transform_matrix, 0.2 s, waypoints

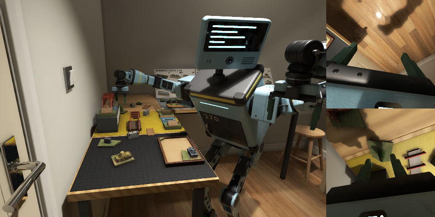R 332 -683 72, 1 0 -100, -76 66 -1, 47. L 369 394 230, 0 0 -100, 0 100 0, 110. Base. Camera 1068 549 442, -66 -70 -28, -73 68 0
right matrix: -0.655 -0.756 0.015 0.332 -0.756 0.655 0.002 -0.683 -0.011 -0.010 -1.000 0.072; gripper: 0.047
left matrix: -1.000 -0.001 0.000 0.369 -0.001 1.000 0.000 0.394 0.000 0.000 -1.000 0.230; gripper: 0.110
base: 0.000 0.000 0.000

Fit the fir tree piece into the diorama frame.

right matrix: -0.654 -0.756 0.015 0.331 -0.756 0.654 0.003 -0.678 -0.013 -0.009 -1.000 0.048
left matrix: -1.000 -0.001 0.000 0.368 -0.001 1.000 0.000 0.394 0.000 0.000 -1.000 0.230
